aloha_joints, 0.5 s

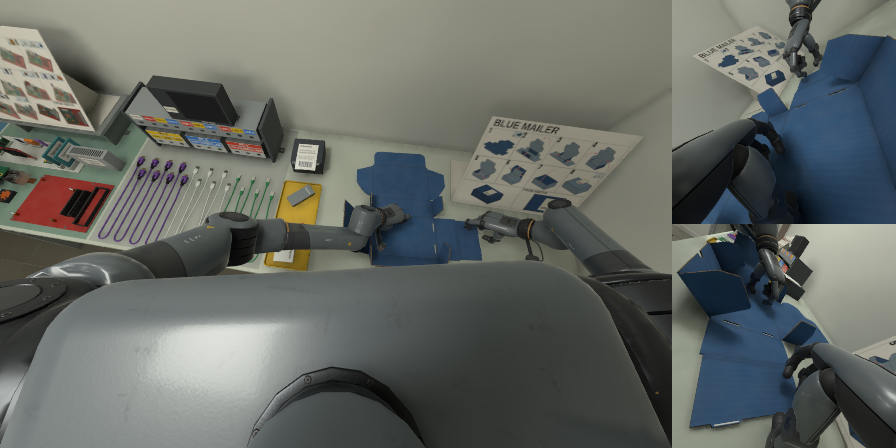R joints -11 60 -13 67 122 -53 -99, 341 -512 816, 7 9 -99, 67 73 11, 28, tips 17 16 108, 27 77 109, 6 44 75, -13 40 67. L joints 38 4 -96 61 -5 -19 62, 387 -220 808, 6 -14 -99, -45 88 -15, 31, tips 17 -13 108, 27 -77 109, 6 -44 75, -13 -40 66. Torso joints 839. Base. Head -3 69. Camera 104 -2 1568, 36 -2 -93, -5 -100 0
[0.666, 0.068, -1.684, 1.059, -0.084, -0.333, 1.074, 0.32, 0.017, -0.013, 0.108, 0.027, -0.077, 0.109, 0.006, -0.044, 0.075, -0.013, -0.040, 0.066, -0.198, 1.040, -0.221, 1.165, 2.128, -0.919, -1.725, 0.30, 0.017, 0.016, 0.108, 0.027, 0.077, 0.109, 0.006, 0.044, 0.075, -0.013, 0.040, 0.067, 0.839, 0.000, 0.000, 0.000, -0.051, 1.199]

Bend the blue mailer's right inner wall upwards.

[0.586, 0.046, -1.616, 0.982, -0.204, -0.274, 1.080, 0.39, 0.021, -0.005, 0.107, 0.027, -0.077, 0.108, 0.006, -0.044, 0.075, -0.013, -0.040, 0.066, -0.155, 1.000, -0.234, 1.094, 2.104, -0.933, -1.752, 0.30, 0.017, 0.015, 0.108, 0.026, 0.077, 0.108, 0.006, 0.044, 0.074, -0.013, 0.040, 0.067, 0.838, 0.000, 0.000, 0.000, -0.052, 1.199]
